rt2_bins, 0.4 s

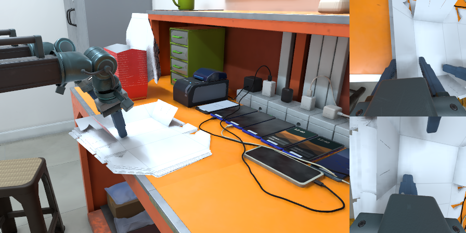R 531 640 19, -1 38 -93, 59 75 30, 0. L 443 740 40, 52 18 -84, 74 -58 34, 51. Camera 909 -61 366, -28 89 -36, 96 29 -1

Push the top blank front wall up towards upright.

0 128 128 128 128 128 128 255 143 115 137 152 121 135 95
